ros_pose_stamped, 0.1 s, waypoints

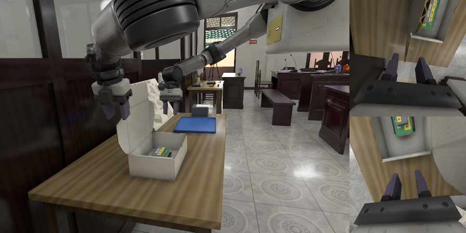R 468 -153 945, 0 34 -94, 100 1 0, 34. L 542 185 1019, 0 -26 -97, -100 0 0, 40. Base. Camera 225 758 1172, 23 -94 -26, -97 -23 -3
right_pose: {position: {x: 0.4676, y: -0.1529, z: 0.9451}, orientation: {x: -0.694, y: -0.700, z: -0.120, w: 0.122}}
right_gripper: {position: 0.0339}
left_pose: {position: {x: 0.5421, y: 0.1848, z: 1.0194}, orientation: {x: 0.701, y: -0.701, z: 0.093, w: 0.093}}
left_gripper: {position: 0.0403}
base: {forward: 0.0000, left: 0.0000, turn_left: 0.000}

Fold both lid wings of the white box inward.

right_pose: {position: {x: 0.4779, y: -0.1804, z: 0.9545}, orientation: {x: -0.686, y: -0.691, z: -0.159, w: 0.163}}
right_gripper: {position: 0.0322}
left_pose: {position: {x: 0.5420, y: 0.1847, z: 1.0193}, orientation: {x: 0.702, y: -0.700, z: 0.093, w: 0.091}}
base: {forward: -0.0003, left: 0.0000, turn_left: 0.000}
